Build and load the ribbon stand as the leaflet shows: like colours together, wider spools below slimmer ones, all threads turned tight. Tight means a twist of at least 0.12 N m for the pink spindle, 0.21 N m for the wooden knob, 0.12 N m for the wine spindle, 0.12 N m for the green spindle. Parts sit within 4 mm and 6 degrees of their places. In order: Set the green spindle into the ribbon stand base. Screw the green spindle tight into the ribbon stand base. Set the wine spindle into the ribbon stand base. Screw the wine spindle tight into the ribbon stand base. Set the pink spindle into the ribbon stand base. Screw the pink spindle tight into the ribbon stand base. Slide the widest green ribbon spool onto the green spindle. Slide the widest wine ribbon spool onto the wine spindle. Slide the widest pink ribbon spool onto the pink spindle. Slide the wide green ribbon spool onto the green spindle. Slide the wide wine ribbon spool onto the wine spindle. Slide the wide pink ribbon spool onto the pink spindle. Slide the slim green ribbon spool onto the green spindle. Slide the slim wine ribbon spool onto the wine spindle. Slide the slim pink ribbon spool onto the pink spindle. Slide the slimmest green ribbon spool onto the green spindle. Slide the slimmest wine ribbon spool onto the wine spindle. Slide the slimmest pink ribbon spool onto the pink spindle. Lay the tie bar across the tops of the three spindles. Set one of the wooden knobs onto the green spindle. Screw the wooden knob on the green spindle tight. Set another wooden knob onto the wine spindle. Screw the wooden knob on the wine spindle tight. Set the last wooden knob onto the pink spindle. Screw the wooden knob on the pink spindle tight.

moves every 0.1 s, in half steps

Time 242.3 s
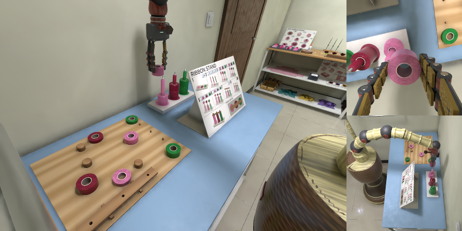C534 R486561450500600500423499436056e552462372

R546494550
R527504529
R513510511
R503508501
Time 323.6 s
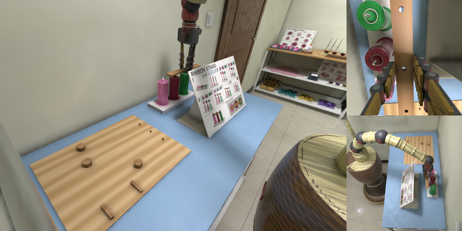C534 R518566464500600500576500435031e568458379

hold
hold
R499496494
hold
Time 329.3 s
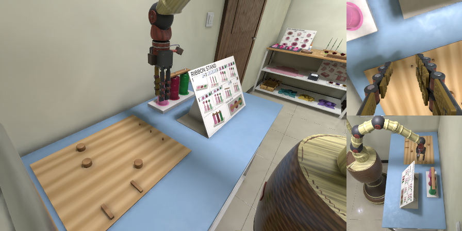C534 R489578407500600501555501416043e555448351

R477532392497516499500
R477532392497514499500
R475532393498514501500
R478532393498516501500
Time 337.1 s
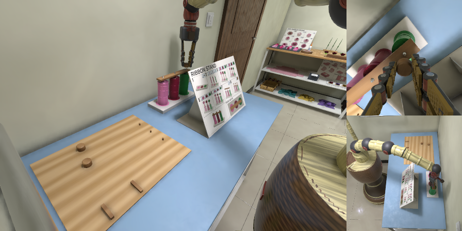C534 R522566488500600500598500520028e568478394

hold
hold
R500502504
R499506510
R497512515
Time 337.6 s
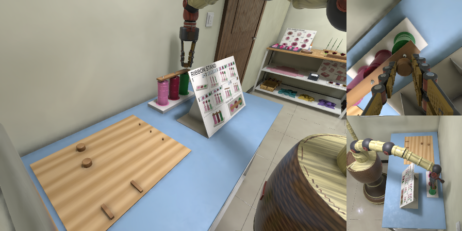C534 R521567489500600500598500520028e567481396

R497512515
R500510509
R502508499
R502504495
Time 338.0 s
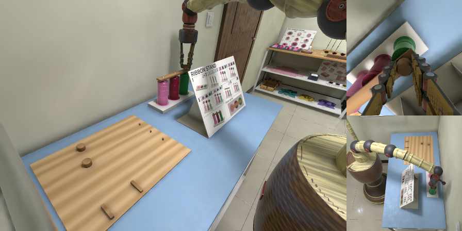C534 R521570492500600499598500520028e567486398

R502506495
hold
R500500496
hold
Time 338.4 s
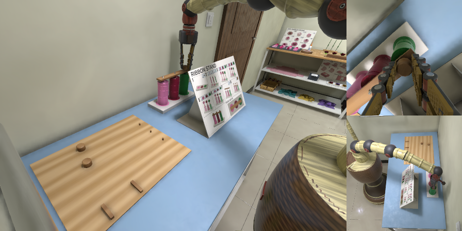C534 R521571492500600500598500520028e566486398

hold
R500500496500550500500
R502500495500600500500
R502500495500624500500
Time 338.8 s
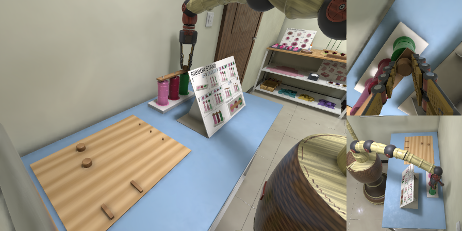C534 R521571492500600500599500487028e566487398

R502500495500626500500
R502500495500628500500
R502500495500628500500
R502500495500628500500
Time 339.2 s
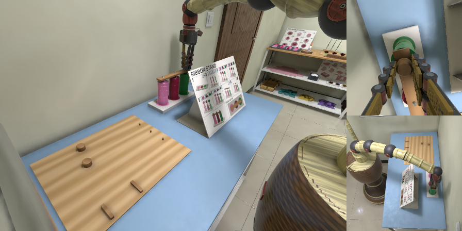C534 R521571492500600500553500415028e567486398

R502500495500628500500
R502500495500628500500
R502500495500628500500
R502500495500628500500
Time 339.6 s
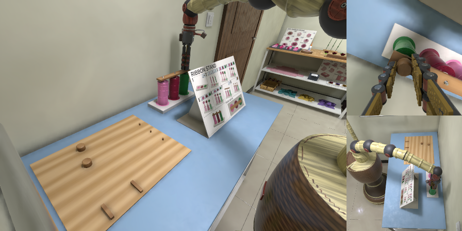C534 R521571492500600500467500406028e567486398

R499498494500628500500
R499498494500628500500
R499498494500628500500
R500498496500628500500
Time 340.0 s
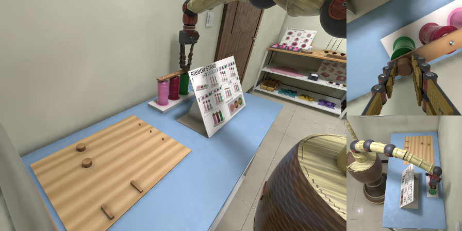C534 R521571492500600500405500467028e567485397

R500498496500626500500
R500498496500626500500
R500498496500626500500
R500498496500628500500
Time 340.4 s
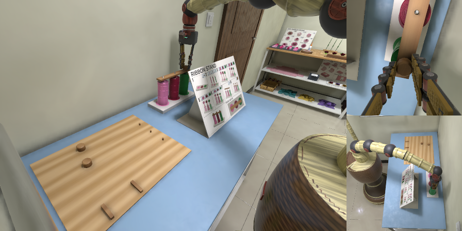C534 R521571492500600500415500553028e567485397

R500498496500628500500
R500498496500626500500
R500498496500626500500
R500498496500626500500
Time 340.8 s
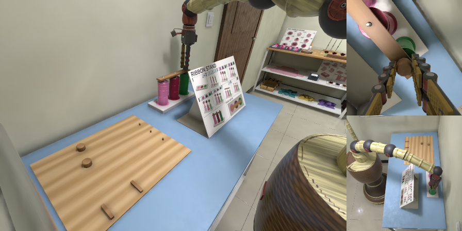C534 R521571492500600500488500599028e566486397

R500498496500628500511
R501498497500628500500
R501498497500618500500
R500498496500576500500
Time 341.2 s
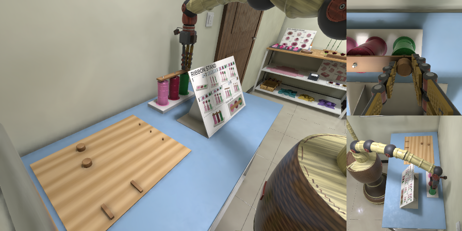C534 R521571492500600500569500573028e566486398

R500498496500532500500
hold
hold
hold
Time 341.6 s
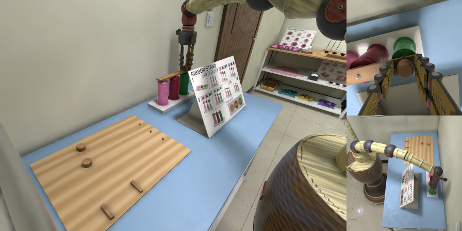C534 R521571492500600500578500562039e566486398

hold
hold
hold
R502496495500450500500
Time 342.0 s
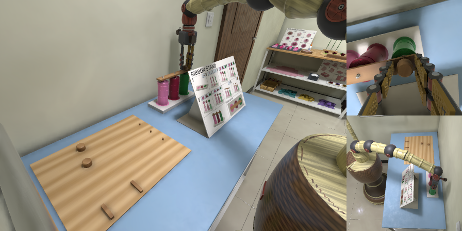C534 R521571492500600500577500564039e566486398

R502496495500400500500
R502496495501376502500
R502496495501374502500
R503494494500374500500
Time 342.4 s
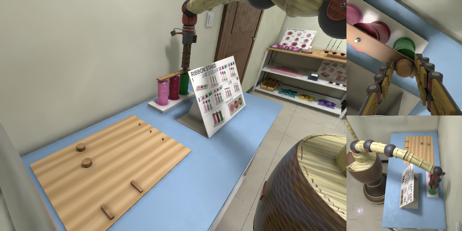C534 R521571492500600500501500600039e566485397

R503494494500374500500
R503496496500374500500
R503496496500374500500
R503496496500374500500
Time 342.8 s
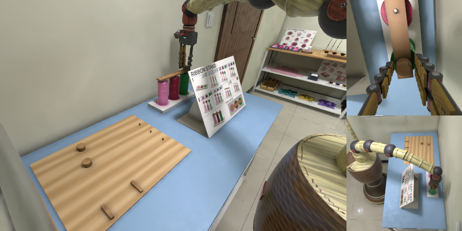C534 R521571492500600500423500564039e567485397

R502496495500374500500
R502496495500374500500
R502496495500374500500
R503494496500374500500
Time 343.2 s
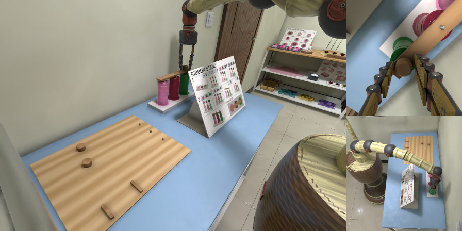C534 R521571492500600500402500480039e567485397

R503496496500374500500
R502496495500374500500
R502496495500374500500
R500496496500372500500
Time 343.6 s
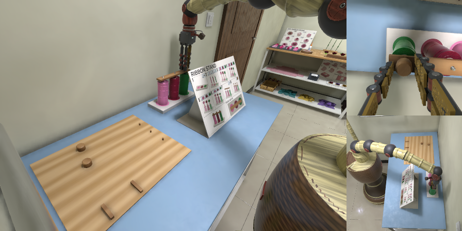C534 R521571492500600500454500411039e567485397

R501496497500372500500
R502496495500374500500
R502496495500374500500
R502496495501374502500
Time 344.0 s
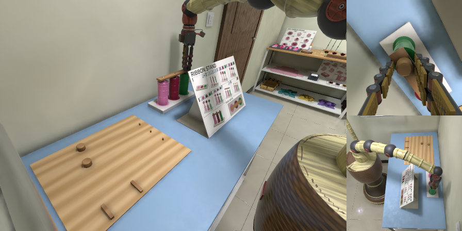C534 R521571492500600500541500409039e566486398

R502496495501374502500
R503496496500374500500
R503496496500374500482
R500496496500374500500
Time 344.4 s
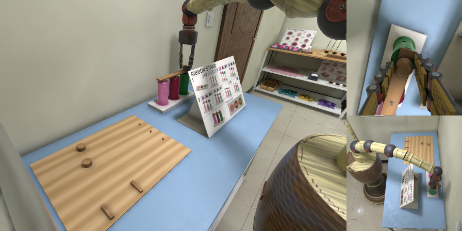C534 R521571492500600500597500475039e566486398

R502496495500382500500
R502496495500424500500
R502496495501470502500
hold
